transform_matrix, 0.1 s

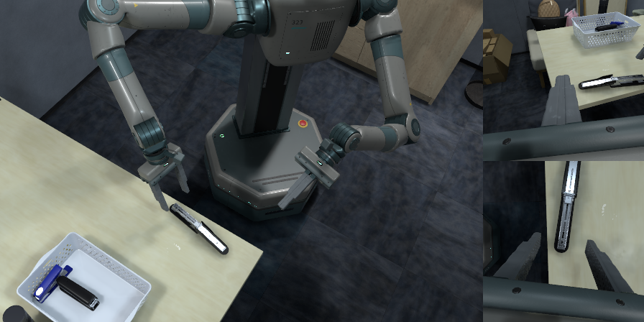R 516 -518 84, 28 20 -94, 58 -82 0, 75. L 654 -235 188, 47 -79 -40, -84 -54 9, 0. Camera 1252 -619 1409, -52 21 -83, 24 97 9
right matrix: 0.766 0.579 0.278 0.516 0.543 -0.815 0.202 -0.518 0.344 -0.004 -0.939 0.084; gripper: 0.075
left matrix: 0.292 -0.836 0.465 0.654 -0.295 -0.541 -0.787 -0.235 0.910 0.093 -0.404 0.188; gripper: 0.000

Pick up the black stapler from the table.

right matrix: 0.766 0.580 0.276 0.518 0.543 -0.815 0.202 -0.517 0.342 -0.005 -0.940 0.076; gripper: 0.056
left matrix: 0.293 -0.835 0.465 0.654 -0.295 -0.542 -0.787 -0.235 0.910 0.093 -0.405 0.188
